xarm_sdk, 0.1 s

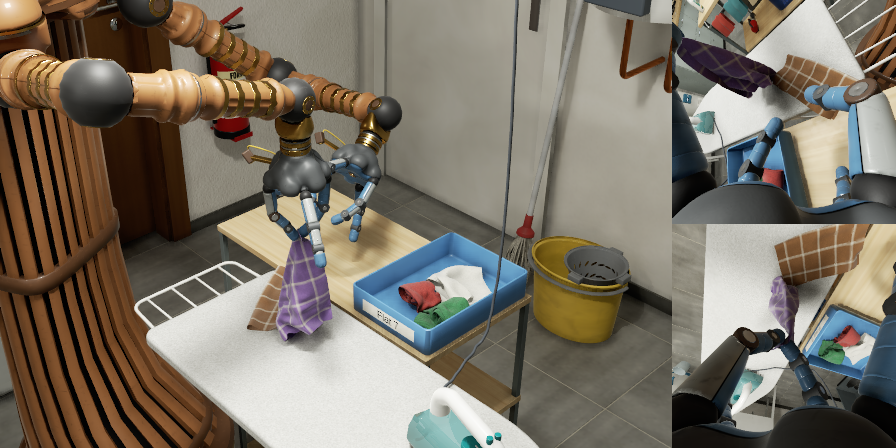R 615 -126 1151, 0 0 -100, 78 63 0, 0, tips 0 -11 179, 146 0 157, 0 6 175, -146 0 157. L 588 111 1049, -18 -80 -57, -97 22 0, 45, tips 0 50 179, 139 0 161, 0 -15 179, -140 0 160. Base. Camera 1269 -1575 2124, -32 80 -52, 93 36 -2
right.set_servo_cartesian([615.4, -125.7, 1151.1, -180.0, 0.0, 128.7])
right.set_gripper_position(0)
right.move_thumb(0.0, -11.3, 179.3)
right.move_index(145.9, -0.1, 157.4)
right.move_middle(0.4, 6.2, 174.9)
right.move_ring(-145.6, 0.0, 157.3)
left.set_servo_cartesian([587.5, 111.0, 1048.8, 179.8, -55.0, -102.7])
left.set_gripper_position(195)
left.move_thumb(0.0, 49.7, 178.6)
left.move_index(138.7, -0.2, 161.2)
left.move_middle(0.1, -14.7, 178.5)
left.move_ring(-140.2, 0.1, 160.4)
base.move(0.0, 0.0, 0.0)

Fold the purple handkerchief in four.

right.set_servo_cartesian([617.0, -114.3, 1150.4, -180.4, 0.2, 136.7])
right.move_thumb(0.0, -0.9, 173.2)
right.move_index(145.9, -0.1, 157.3)
right.move_middle(-0.2, -0.8, 170.6)
left.set_servo_cartesian([587.5, 111.1, 1048.8, 179.8, -55.0, -102.7])
left.move_thumb(0.0, 49.2, 178.6)
left.move_index(140.0, -0.2, 160.1)
left.move_middle(0.0, -15.0, 178.6)
left.move_ring(-141.1, -0.5, 159.5)
